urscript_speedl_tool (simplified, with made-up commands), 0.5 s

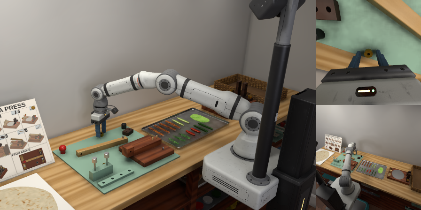R -260 862 1610, 0 100 0, -36 0 -93, 46. Base. Camera 890, 2 40 92, 100 -4 0

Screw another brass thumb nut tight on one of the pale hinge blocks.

speedl(in_tool([0.001, 0.001, 0.000, 0.00, 0.00, 0.00]), a=5)
rq_move(255)
set_base([0.000, 0.000, 0.000])
